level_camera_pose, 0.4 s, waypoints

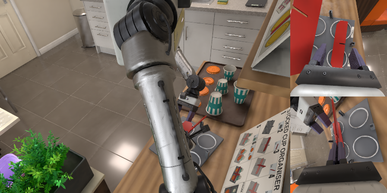R 85 731 568, 23 64 73, 58 52 -63, 3. L 97 774 723, -44 69 -57, -71 11 69, 65. Base. Camera 896, -7 65 75, 99 11 0
R521683392523564573558552437003 L524693431456569443429511569065 B500500500

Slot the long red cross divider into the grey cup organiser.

R520686398538570560568524430000 L524700436451571449428500570065
